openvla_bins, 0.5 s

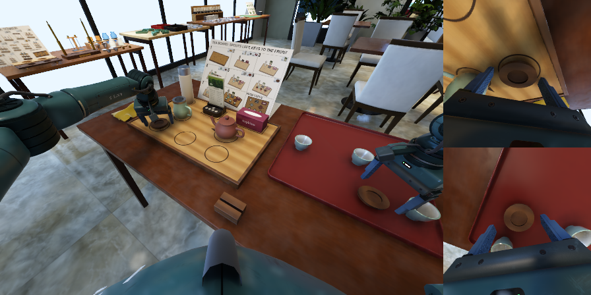R 421 113 427, 0 74 67, -18 -66 73, 94. L -264 -109 692, -6 45 89, -98 12 -13, 94. Base. Head 0 43. Camera 1178, 0 -73 -68

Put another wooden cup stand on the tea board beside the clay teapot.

129 138 141 128 128 128 217 129 110 102 128 128 128 219 128 128 128 128 128
